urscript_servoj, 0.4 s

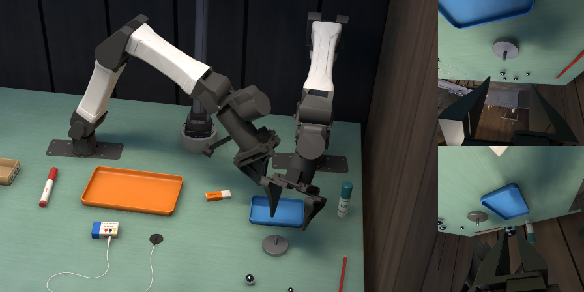R joints 68 25 88 27 88 -4, 246 167 91, 21 61 -76, -95 30 -2, 17. L joints 7 -13 129 27 77 -16, 375 235 91, 56 -30 -78, 46 89 -1, 75. Camera 1489 139 1158, -79 -4 -62, -7 100 2
servoj([1.1863, 0.4285, 1.5389, 0.4736, 1.5344, -0.0772]) # right
rq_move(198) # right
servoj([0.1186, -0.2265, 2.2455, 0.4752, 1.3406, -0.2833]) # left
rq_move(0) # left

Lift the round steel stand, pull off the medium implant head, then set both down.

servoj([1.1864, 0.4535, 1.5434, 0.4339, 1.5345, -0.0771]) # right
rq_move(232) # right
servoj([0.0242, -0.2356, 2.1063, 0.6475, 1.2902, -0.3666]) # left
